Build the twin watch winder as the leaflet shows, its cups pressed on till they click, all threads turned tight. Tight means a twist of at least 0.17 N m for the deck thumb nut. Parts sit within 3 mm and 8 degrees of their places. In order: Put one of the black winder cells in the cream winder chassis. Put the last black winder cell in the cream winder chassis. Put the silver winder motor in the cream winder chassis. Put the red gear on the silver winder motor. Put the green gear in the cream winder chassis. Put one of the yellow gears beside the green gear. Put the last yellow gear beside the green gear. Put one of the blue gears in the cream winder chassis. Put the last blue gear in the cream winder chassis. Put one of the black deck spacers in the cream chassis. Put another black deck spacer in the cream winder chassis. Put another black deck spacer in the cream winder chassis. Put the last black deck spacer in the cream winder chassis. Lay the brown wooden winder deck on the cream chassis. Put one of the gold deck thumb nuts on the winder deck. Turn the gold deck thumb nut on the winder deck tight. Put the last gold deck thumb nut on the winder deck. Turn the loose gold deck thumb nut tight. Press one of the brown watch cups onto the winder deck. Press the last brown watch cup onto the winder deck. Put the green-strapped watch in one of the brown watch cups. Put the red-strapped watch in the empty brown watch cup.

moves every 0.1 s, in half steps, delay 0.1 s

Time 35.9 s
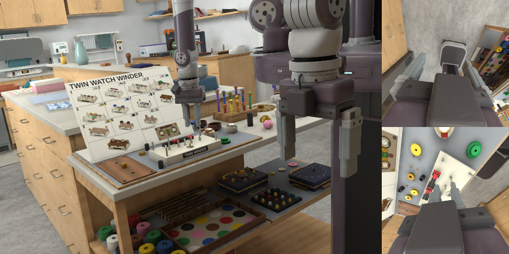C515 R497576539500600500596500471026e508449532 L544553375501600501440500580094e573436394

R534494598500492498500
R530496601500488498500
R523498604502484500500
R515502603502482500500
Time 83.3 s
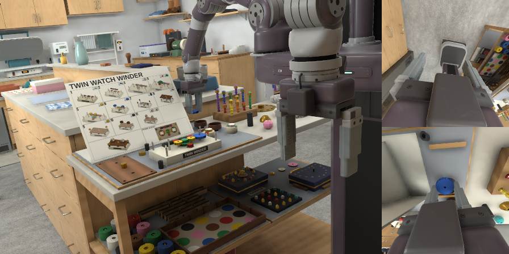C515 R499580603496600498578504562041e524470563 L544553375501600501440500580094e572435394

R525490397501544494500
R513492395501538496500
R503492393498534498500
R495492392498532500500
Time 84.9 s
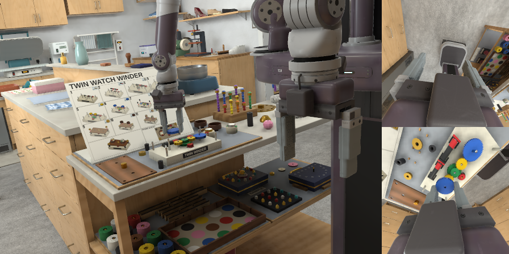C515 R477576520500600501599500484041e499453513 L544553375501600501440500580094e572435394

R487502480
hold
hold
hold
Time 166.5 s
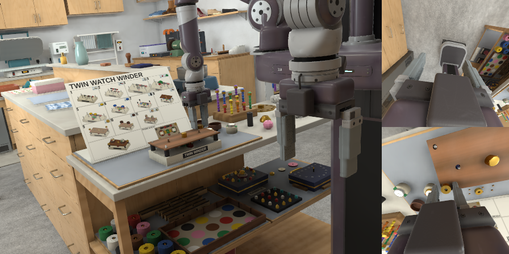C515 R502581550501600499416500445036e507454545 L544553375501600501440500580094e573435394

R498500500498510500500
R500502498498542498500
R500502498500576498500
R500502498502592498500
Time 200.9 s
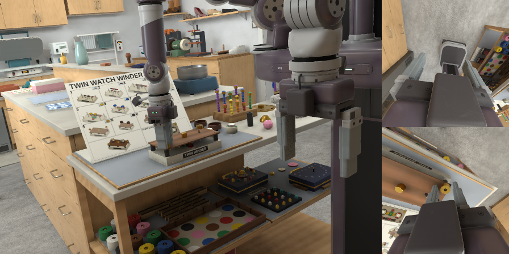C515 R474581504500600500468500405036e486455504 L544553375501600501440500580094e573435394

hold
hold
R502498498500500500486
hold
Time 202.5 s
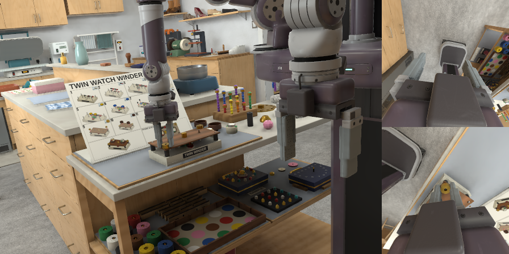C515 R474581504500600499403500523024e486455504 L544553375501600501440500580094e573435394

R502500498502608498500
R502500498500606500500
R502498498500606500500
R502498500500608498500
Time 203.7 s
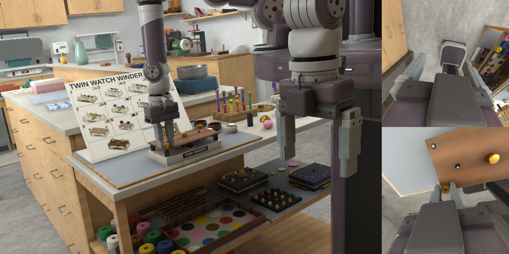C515 R474581504500600499590500543024e486455504 L544553375501600501440500580094e573435394

R502498498500606498500
R502498498502608500500
R502498500502608500500
R502498500502606498500
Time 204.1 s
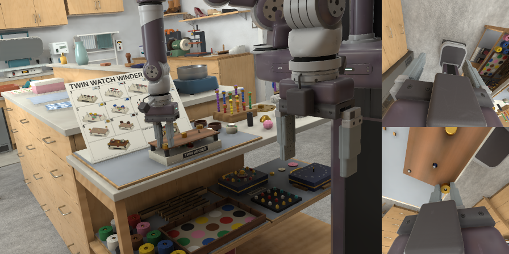C515 R474582504500600499589500454024e486455504 L544553375501600501440500580094e573435394

R502498500500608498500
R502498500502606498500
R502498500502600498500
R502498498502564500500
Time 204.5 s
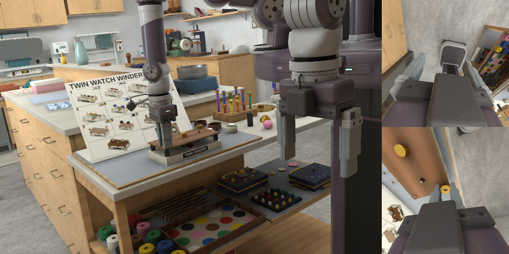C515 R474582504500600499537499407024e486455504 L544553375501600501440500580094e573435394

R502498498502522500500
hold
hold
R502498500500500500512
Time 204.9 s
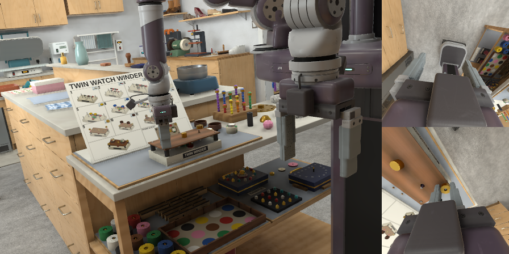C515 R474582504500600500519500402024e486455504 L544553375501600501440500580094e573435394

hold
hold
hold
R504498499500492500500
R504498499500454500500
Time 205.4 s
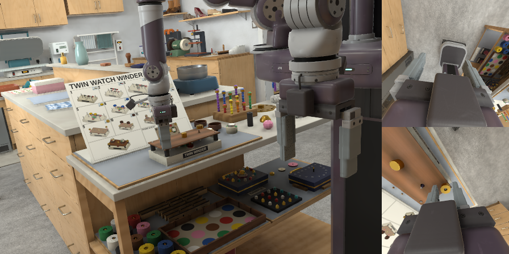C515 R474582504500600500520499402036e486455504 L544553375501600501440500580094e573435394

R502498500500414500500
R502498500500396502500
R502498500500392502500
R502496500498394500500
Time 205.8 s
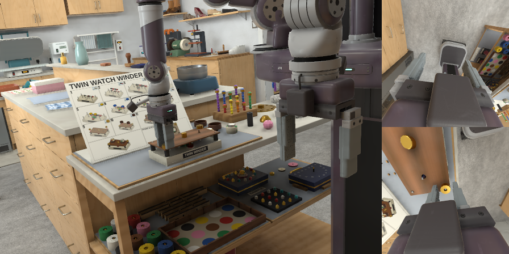C515 R474582504500600500575500434036e486455503 L544553375501600501440500580094e573435394

R502496500498394500500
R502498500498394500500
R502498500500392500500
R502498498500392500500
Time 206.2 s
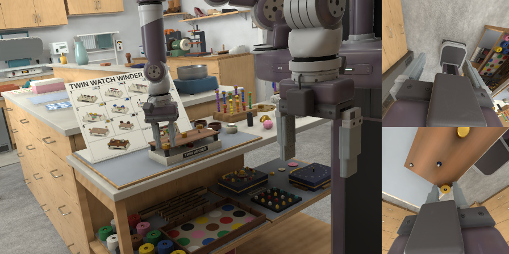C515 R474581504501600500600499509036e486455503 L544553375501600501440500580094e573435394

R502498498498392500500
R502498500498394500500
R504498501498392500500
R502498500498392502500
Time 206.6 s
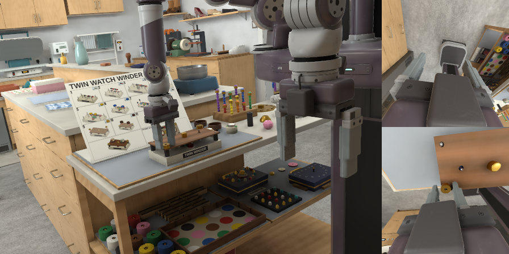C515 R474582504501600500561500579036e486455503 L544553375501600501440500580094e573435394

R502498500500392502500
R502498500500394500500
R502498498500392500500
R502498500498392500500
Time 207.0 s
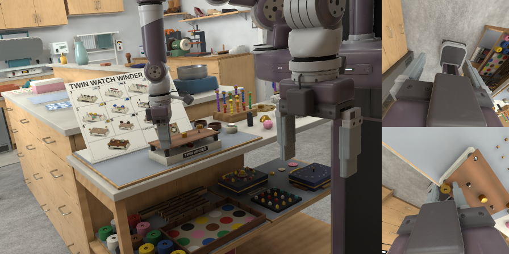C515 R474582504500600500483500599036e486455503 L544553375501600501440500580094e573435394

R502498500498392500500
R502498500498392500500
R502498500498394500500
R502498500500394502500
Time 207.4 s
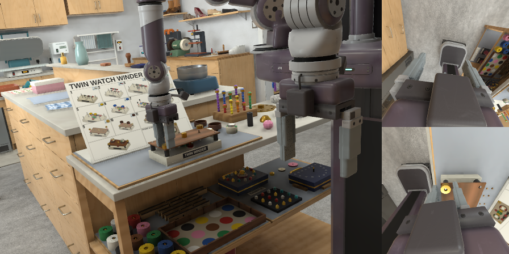C515 R474582504501600500422501562036e486455503 L544553375501600501440500580094e573435394

R502498500500392502500
R502496498498394500500
R502496498498394500500
R502498500498394500500
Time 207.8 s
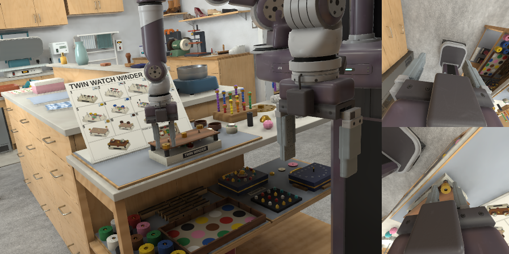C515 R474581504501600500403501475036e486455503 L544553375501600501440500580094e573435394

R502498500500394502500
R502498500500392502500
R502498500498400500500
R502498500498436500500
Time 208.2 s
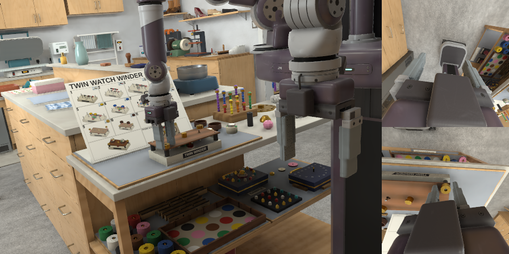C515 R474582504500600500443500418036e486455503 L544553375501600501440500580094e573435394

hold
hold
hold
R502498500500500500486
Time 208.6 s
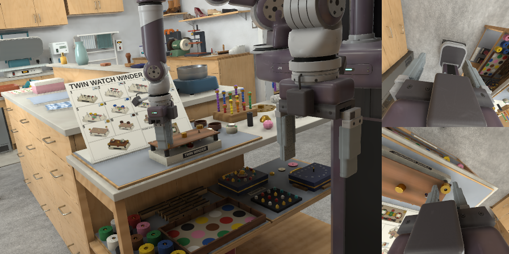C515 R474582504501600500468500405036e486455503 L544553375501600501440500580094e573435394

R502500500500506500500
R502500500500540500500
R502500500500574500500
R502500500500590500500
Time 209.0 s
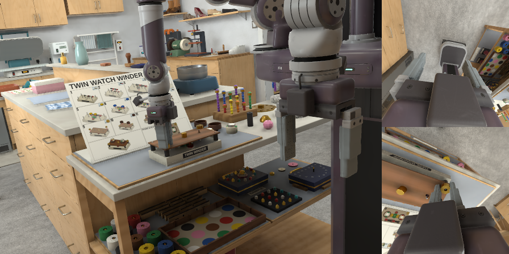C515 R474582504501600500456500410024e486455504 L544553375501600501440500580094e573435394

R502500500500594500500
R502500500500594500500
R502500500502594500500
R502500500502594500500
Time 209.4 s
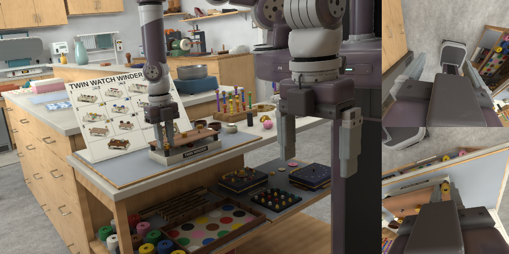C515 R474582504500600499406500467024e486455504 L544553375501600501440500580094e573435394

R502500500500594500500
R504500501500592498500
R504500501500592498500
R504500501502590498500
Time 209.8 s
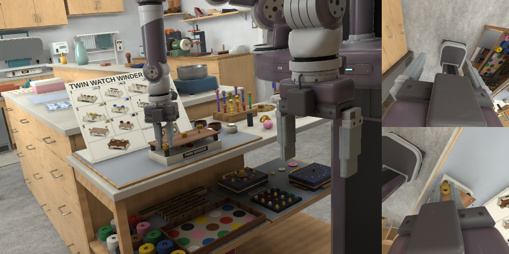C515 R474582504500600499404500529024e486455504 L544553375501600501440500580094e573435394

R504500501502592500490
R504500501502594500490
R504500501500594498490
R504500501500596498500
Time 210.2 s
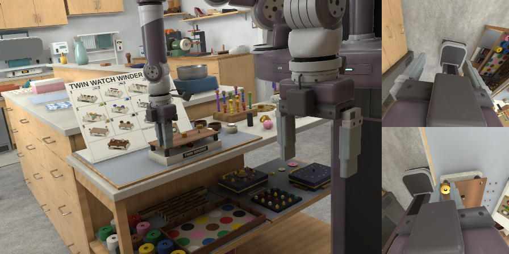C515 R474582504500600499446500584023e486455504 L544553375501600501440500580094e573435394

R504498501500596498500
R502498498500596498500
R502498500500592498500
R502498500502558498500
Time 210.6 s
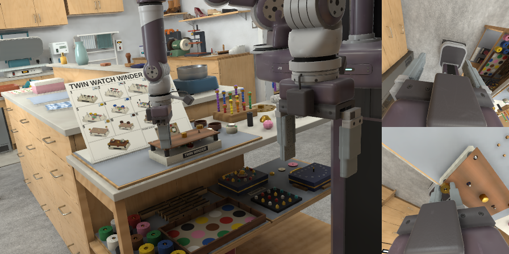C515 R474582504500600499515501599024e486455504 L544553375501600501440500580094e573435394

R500498500502520500500
hold
hold
R502498500500548500500
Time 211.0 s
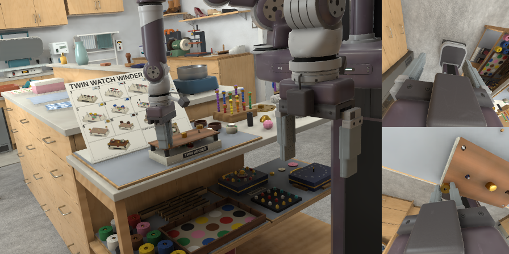C515 R474582504501600500539500592023e486455504 L544553375501600501440500580094e573435394

R502498500500586500500
R502498500500562500500
hold
hold
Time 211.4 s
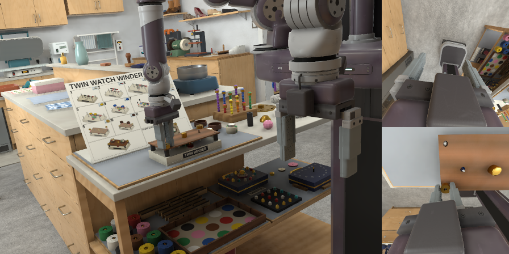C515 R474582504501600499572500570024e486455504 L544553375501600501440500580094e573435394

hold
R502498500502502500511
hold
hold
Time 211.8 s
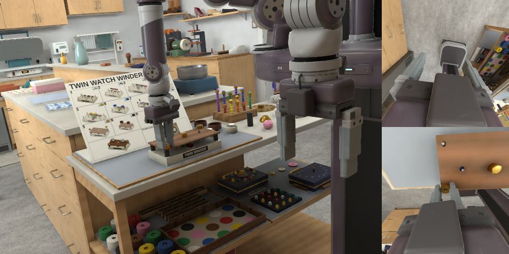C515 R474582504500600500573500568034e486455504 L544553375501600501440500580094e573435394

R504498501500500500500
R504492501
R502482500
R507472509
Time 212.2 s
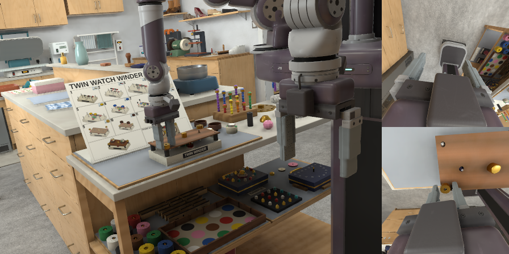C515 R474581504501600500573500568034e487454504 L544553375501600501440500580094e573435394

R517466525
R528470546500500500530
R538482570
R544492585500502502500
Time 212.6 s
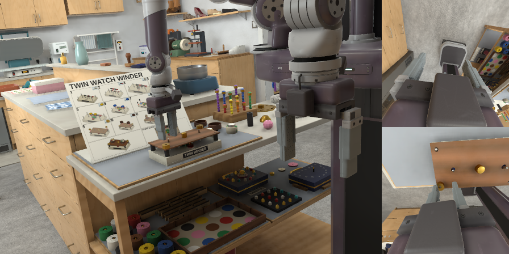C515 R477575510500600500573500568039e490449508 L544553375501600501440500580094e573435394

R548498590
R550500588
R548500590
R548500588
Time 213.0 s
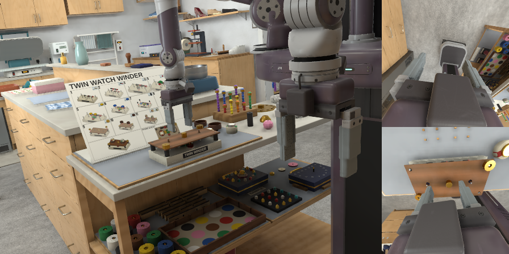C515 R487574529500600500574500567064e495447525 L544553375501600501440500580094e573435394

R548502590
R545502591
R543502591500502500500
R543504591
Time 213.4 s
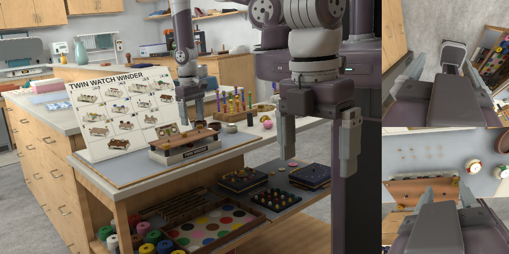C515 R498576550500600500574500567064e507449546 L544553375501600501440500580094e573435394

R543506591
R543508591
R546512589
R544518583
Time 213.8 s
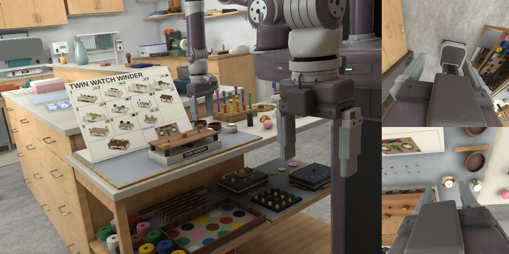C515 R508578570500600499574501567064e519453558 L544553375501600501440500580094e573435394

R541524577500502500500
R534526559
R523528540
R511524522
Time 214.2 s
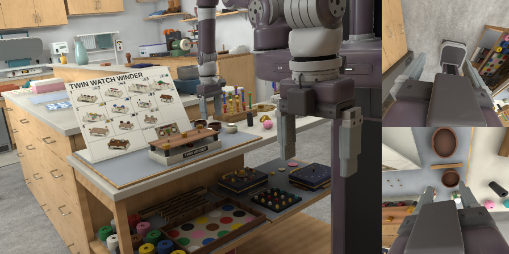C515 R516583585499600498575501566064e526460566 L544553375501600501440500580094e573435394

hold
hold
hold
hold
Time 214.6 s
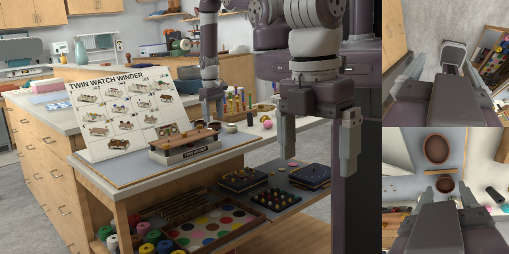C515 R516586586500600499575501566064e526462567 L544553375501600501440500580094e573435394

hold
hold
R500498498
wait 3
R503506496502500500500
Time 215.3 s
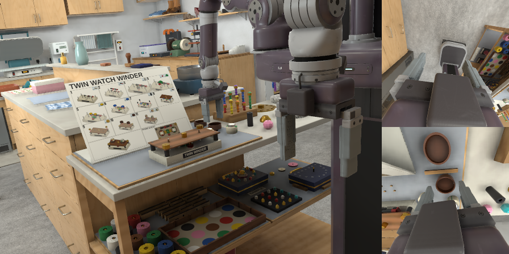C515 R516586586500600499575501566064e526462567 L544553375501600501440500580094e573435394

R503514494
R503520494
R502520498
R502520500
